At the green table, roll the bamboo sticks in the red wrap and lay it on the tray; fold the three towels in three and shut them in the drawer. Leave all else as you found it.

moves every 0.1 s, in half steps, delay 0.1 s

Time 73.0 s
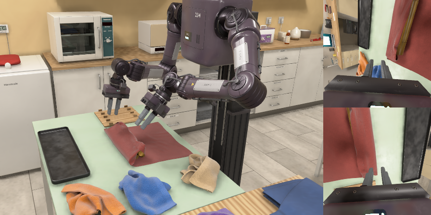C522 R449638567482598491413480456022e511608640 L482632523441574469565567536022e568574471

hold
L504500504
R501498501 L503500506
hold
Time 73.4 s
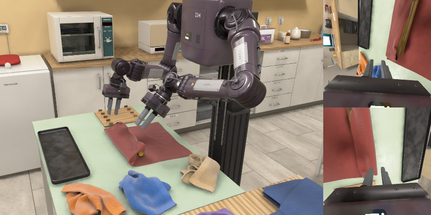C522 R449638567482598491413479456022e511608640 L482632523441574469565567536022e568574471

hold
hold
L500498503
L493494504497502500500
L480490509496502499500
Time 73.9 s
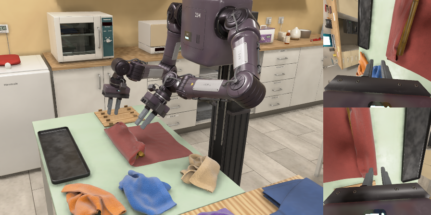C522 R449638567482598491413479456022e510608640 L481632523441574469565567536022e568574471

L465484511494502497500
L456480511493502496500
L452476510494502494500e477552547
L454478508496500490500e476558560
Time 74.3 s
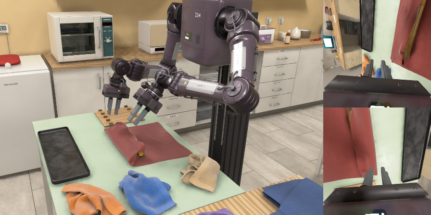C522 R449638567482598491413479456022e510608640 L473628525442574466567567532022e566581476

L460486504498498484500e482560568
L469494498504498479500e486560575
L483506495511498474500e492558584
L497518494515498473500e496552585
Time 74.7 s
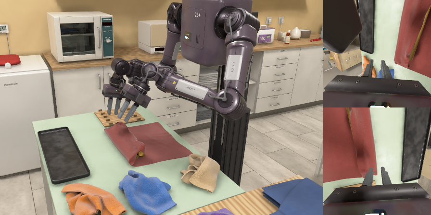C522 R449638567482598491413479456022e510608640 L464626525453582467576556534022e562594491

L510530496519498471500e500542581
L518536498522498471500e502534576
L523536502522500477500e504524568
L526534505519502483500e504518554
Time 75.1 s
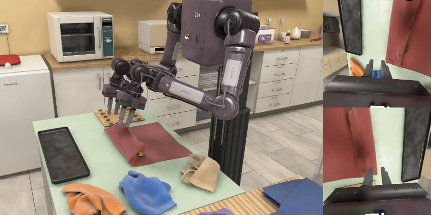C522 R449638567482598491413479456022e510608640 L467633524473594481585532542022e562604509

L521526507515502487500
L513514504508500491500
hold
L503498500500500500500
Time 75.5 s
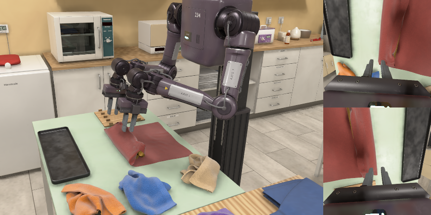C522 R449638567482598491413479456022e510608640 L470638525482598491587521544022e563607518

hold
hold
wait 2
L500498500
hold
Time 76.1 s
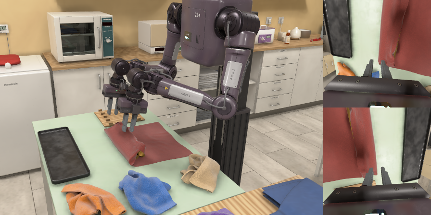C522 R449638567482598491413479456022e510608640 L470638525481598491587521544022e563607517

hold
hold
R494510494501500496540 L491510497501500496540
R486522486504500490540 L480522495504500490540
R480524481505500489540 L472526495505500489540
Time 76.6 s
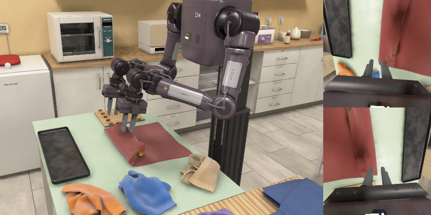C522 R448639567483598491412481456022e510608638 L469639525483598491588520544022e562607518

R480524481504500490540 L472524495507500490540
R484524482504500490540 L476524496505500491540
R485524483505500491540 L479522496504500490540
R488522489504500493540 L484522496504500493540
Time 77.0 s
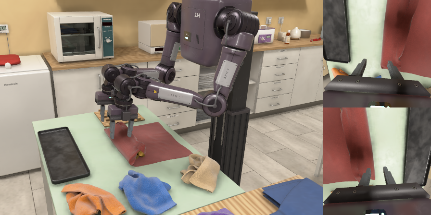C522 R443645562492600495411490455043e508607629 L463645523491600496589510544069e554606525

R491520495503500494540 L491520497503500494527
R494520497503500494540 L494520497503500494500
R494520497504500496530 L494520497501500496500
R493520496503500497500 L493522496501500496500
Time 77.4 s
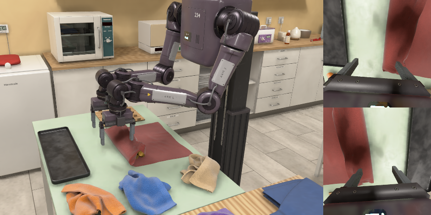C522 R441650560497600498411497455095e506606623 L460650522497600498589503545110e549604528

R494520497501500496500 L494520497503500497500
R501518501 L503516500503500497500
R510512504 L511512505
R519506509 L517506508
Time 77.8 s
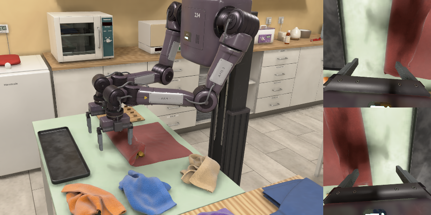C522 R439655560500600500411500455110e505606620 L458655522500600500590500545110e546604530

R523500511 L521500509
R523496511 L523496511
R521498509 L523498511
R520498511 L521498509
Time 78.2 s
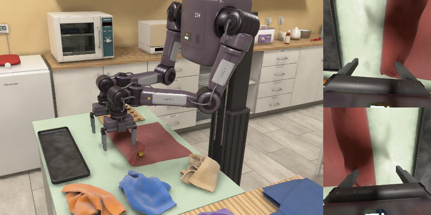C522 R444656562500600500411500455110e508607623 L462656524500600500590500545110e550605530

R520500511 L521500509
R520502511 L520502511
R521504509 L520504511
R519508509 L520508508
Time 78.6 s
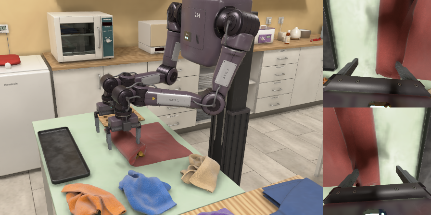C522 R448656564500600500411500455110e511608627 L467656526500600500590500545110e554606530

R517512508 L516512507
R513518507 L511518505
R509520505 L510520504
R507520504 L510520504
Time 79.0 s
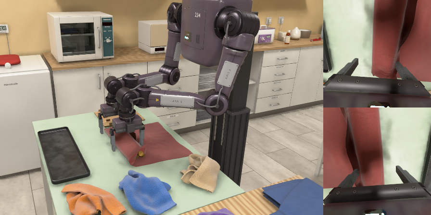C522 R451659565500600500411500455110e514609629 L470659527500600500589500545110e557607531

R510520504 L509520505
R510518504 L509520505
R510518504 L510520504
R509520503 L509520503
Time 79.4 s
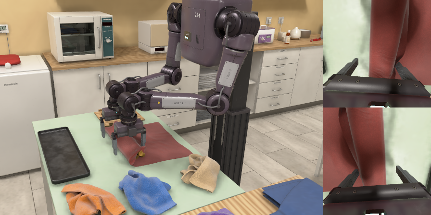C522 R453664566500600500411500455110e516609629 L471664528501600500589499545110e559608533

R506520503 L506518503
R504512501 L504510501
hold
R501498501
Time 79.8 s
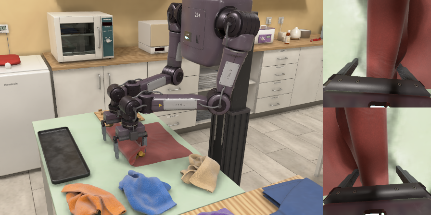C522 R454668567500600500411500455110e518609629 L473668529500600500590499545110e560608535

hold
hold
hold
hold
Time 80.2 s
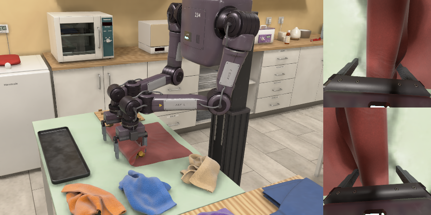C522 R454668567500600500411500455110e518609629 L473668529500600500590500545110e560608535

hold
L514494508
L524484512
L523456505
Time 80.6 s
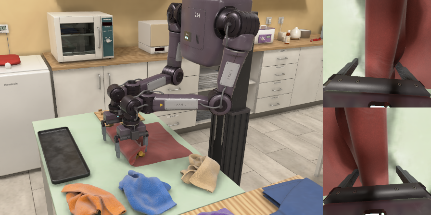C522 R454668567500600500411500455110e518609629 L474667530500600500589500545110e561608535

L511430494
L501424484e485494455
L494436478
L477462469
